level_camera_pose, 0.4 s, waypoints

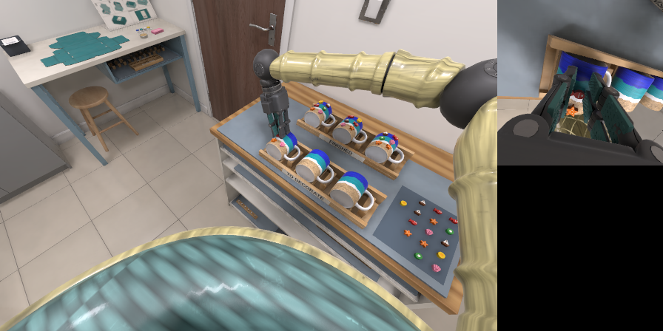R 119 521 559, 27 92 -27, 68 -38 -63, 21. Base. Camera 1438, 0 80 61, 100 0 0
R530630390527592473568462437021 B500500500

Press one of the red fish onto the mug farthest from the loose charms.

R530630390527592474568462437036
